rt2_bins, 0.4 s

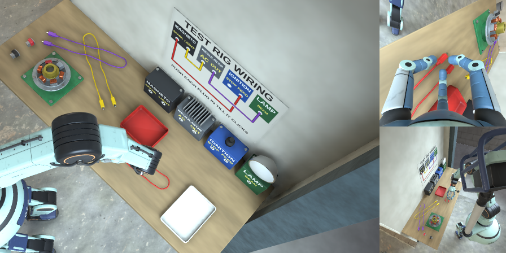R 315 195 38, -55 44 -71, 27 90 35, 28, tips 0 -22 147, 19 11 147, -19 11 147. Base. Camera 361 -276 1476, 16 34 -92, 99 -4 16

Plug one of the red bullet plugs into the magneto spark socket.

0 120 139 114 128 129 127 205 128 128 128 128 128 128 128 128 128 128 128 128
